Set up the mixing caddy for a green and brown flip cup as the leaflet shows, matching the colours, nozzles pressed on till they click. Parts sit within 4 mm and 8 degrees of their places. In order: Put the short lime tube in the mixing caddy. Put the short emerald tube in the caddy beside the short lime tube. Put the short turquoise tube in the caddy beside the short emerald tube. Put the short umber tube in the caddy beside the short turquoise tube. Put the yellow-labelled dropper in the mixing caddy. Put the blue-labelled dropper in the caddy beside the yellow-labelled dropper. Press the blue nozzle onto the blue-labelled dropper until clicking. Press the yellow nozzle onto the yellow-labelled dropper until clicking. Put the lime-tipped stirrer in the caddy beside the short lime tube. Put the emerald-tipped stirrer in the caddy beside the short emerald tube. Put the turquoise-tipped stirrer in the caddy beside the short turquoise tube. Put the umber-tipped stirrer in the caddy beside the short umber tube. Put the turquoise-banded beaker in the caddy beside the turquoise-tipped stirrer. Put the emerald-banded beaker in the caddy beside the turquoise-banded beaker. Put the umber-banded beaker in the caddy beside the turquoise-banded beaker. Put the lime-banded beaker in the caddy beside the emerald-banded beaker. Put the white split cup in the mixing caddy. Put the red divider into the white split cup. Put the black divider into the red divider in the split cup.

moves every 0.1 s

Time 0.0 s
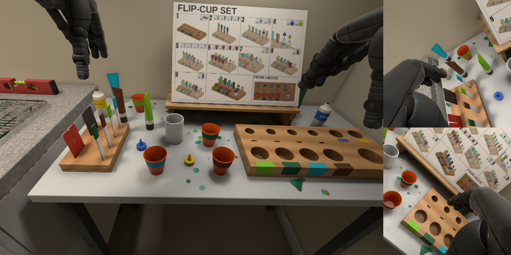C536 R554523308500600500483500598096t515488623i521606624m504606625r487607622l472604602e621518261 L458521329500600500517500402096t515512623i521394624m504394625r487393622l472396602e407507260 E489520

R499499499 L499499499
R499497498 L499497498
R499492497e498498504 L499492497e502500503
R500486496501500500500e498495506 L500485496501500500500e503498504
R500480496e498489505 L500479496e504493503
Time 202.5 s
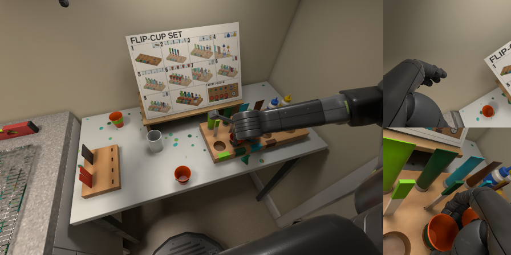C551 R545633350499600501544499590056t515509625i524580626m506580625r490542557l478541552e606553312 L435522364500600500529500404096t515512623i521394624m504394625r487393622l472396602e410523288 E483550

Rt500498500i500506500r500497504l501498505
Rr500499505
R499494498r500499504
R499484498r500500504l500500502
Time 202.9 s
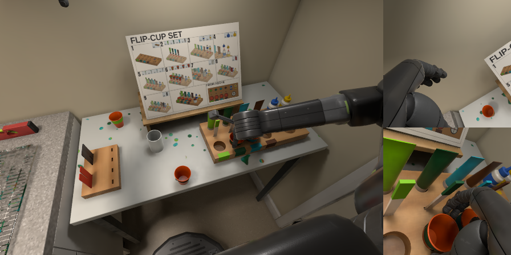C551 R545633350499600501544499590064t515507625i524586626m506586625r490540563l479539556e606553312 L435522364500600500529500404096t515512623i521394624m504394625r487393622l472396602e410523288 E483550

R495476494t500497500i500503500m500503500e503489499
R489473484r500500502l500500502e496490503
R479479472e487493511
R471489460l500500501
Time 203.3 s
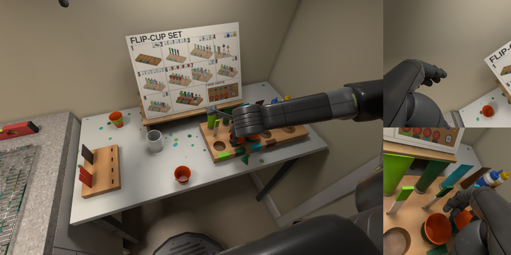C551 R541624345498600502544499590069t515504625i524589626m506589625r490540566l478539559e605550313 L435522364500600500529500404096t515512623i521394624m504394625r487393622l472396602e410523288 E483550

R464496454499500499500
R462499452
R459500455e445514529
R455500460e438516527
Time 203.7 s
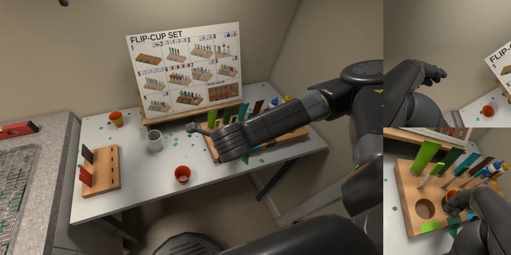C551 R527623328499600501544499590069t515504625i524589626m506589625r490540566l478539559e589554324 L435522364500600500529500404096t515512623i521394624m504394625r487393622l472396602e410523288 E483550

R449500467499500500500e428509525
R445500475e421496520
R444499482e420480514
R446500486499500499500e426480506
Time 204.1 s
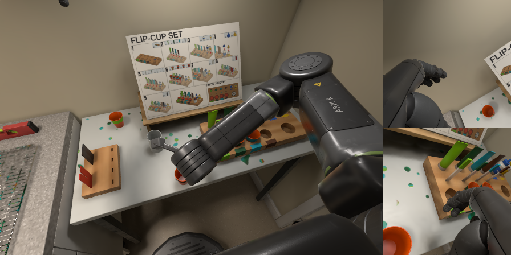C551 R507624317499600501544500590069t515504625i524589626m506589625r490540566l478539559e559554332 L435522364500600500529500404096t515512623i521394624m504394625r487393622l472396602e410523288 E483550

R455504489e443493500
R472510493e468506498
R488511496e486509498
R497507499500500501500
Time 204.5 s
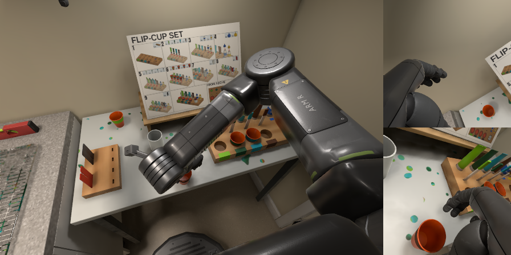C551 R494627315500600500544500590069t515504625i524589626m506589625r490540566l478539559e544553332 L436522364500600500529500404096t515512623i521394624m504394625r487393622l472396602e411523288 E483550

hold
hold
hold
hold
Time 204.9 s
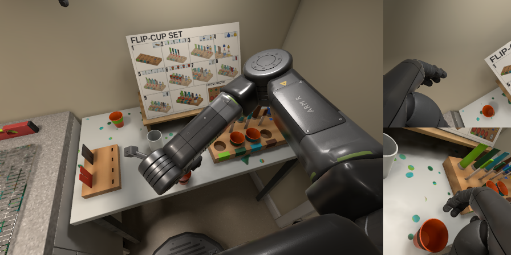C551 R494627315500600500544500590069t515504625i524589626m506589625r490540566l478539559e543554332 L436522364500600500529500404096t515512623i521394624m504394625r487393622l472396602e411523288 E483550

hold
R501499499
R502499499
hold
hold
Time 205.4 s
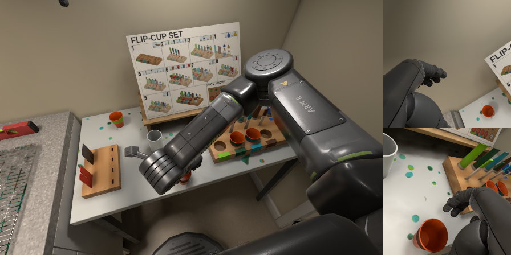C551 R494627315500600500544500590069t515504625i524589626m506589625r490540566l478539559e544554332 L436522364500600500529500404096t515512623i521394624m504394625r487393622l472396602e411523288 E483550

hold
R500508499
R500516500
R500521500
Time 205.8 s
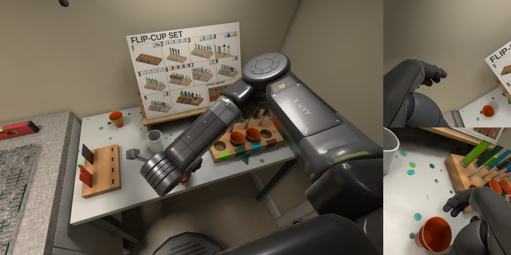C551 R494631315500600500544500590069t515504625i524589626m506589625r490540566l478539559e543556332 L436522364500600500529500404096t515512623i521394624m504394625r487393622l472396602e411523288 E483550

R500519500
R500512499
hold
hold
Rt500502500i500498500m500497500
